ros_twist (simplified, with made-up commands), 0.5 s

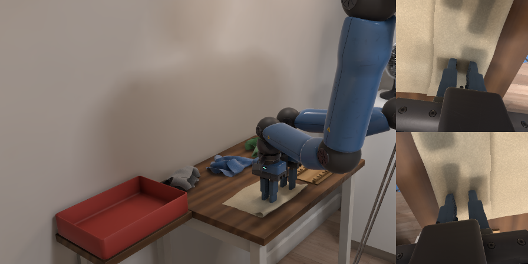R 441 -47 27, 0 0 -100, 100 5 0, 21. L 437 62 25, 0 0 -100, -100 -4 0, 18. Base. Camera -336 1121 702, 67 -66 -33, -71 -70 -5

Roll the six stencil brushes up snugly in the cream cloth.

right_twist: {linear: {x: 0.025, y: 0.002, z: -0.001}, angular: {x: 0.00, y: 0.00, z: 0.00}}
right_gripper: {position: 0.021}
left_twist: {linear: {x: 0.025, y: 0.001, z: 0.002}, angular: {x: 0.00, y: 0.00, z: 0.00}}
left_gripper: {position: 0.018}
cmd_vel: {linear: {x: 0.000, y: 0.000}, angular: {z: 0.000}}
